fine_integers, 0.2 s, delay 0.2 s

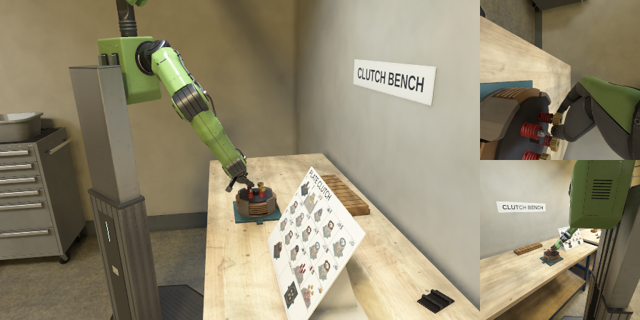R 259 -393 115, 73 -14 -66, 20 98 1, 10, tips 14 29 125, 16 66 126, 6 44 66, -10 42 59. Base. Camera -692 -1261 646, 69 66 -32, 68 -73 -5
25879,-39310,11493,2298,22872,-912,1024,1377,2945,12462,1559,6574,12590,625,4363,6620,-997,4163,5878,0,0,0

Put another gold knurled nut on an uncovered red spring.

25928,-39262,11275,2409,22906,-989,56,1717,3940,12159,1630,5651,12277,625,4463,6520,-997,4263,5778,20,0,-4
